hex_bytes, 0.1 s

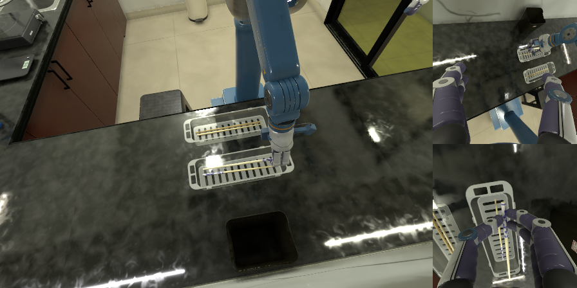R 128 560 271, 7 99 -10, 7 -11 -99, 3, tips 0 -10 146, 12 9 147, -12 10 147. L 434 274 421, -35 82 -46, -94 -30 18, 126, tips 0 75 145, 12 -74 147, -12 -74 147. Camera 668, -7 86 50, 100 8 0

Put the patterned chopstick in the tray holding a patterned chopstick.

7E47BA8718597FC80CFF5800800800800800800800800800800800800800800800000800800800800800800800800800
